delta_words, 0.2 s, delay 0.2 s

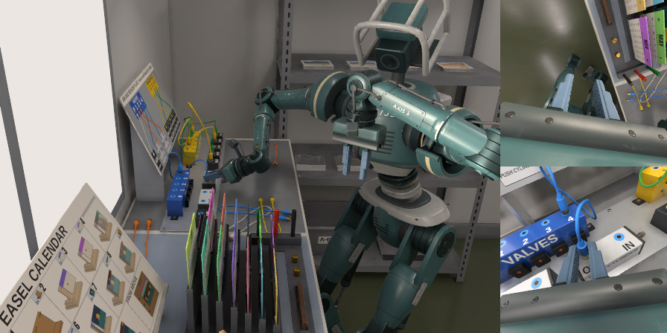R -132 746 1567, -84 43 33, 37 0 93, 16. L 255 486 1058, 0 100 -1, -80 0 60, 32. Base. Camera 807, 1 41 91, 100 -2 0

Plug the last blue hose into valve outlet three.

R right 6 up 5 near 3 open 11 L right 0 B500500500
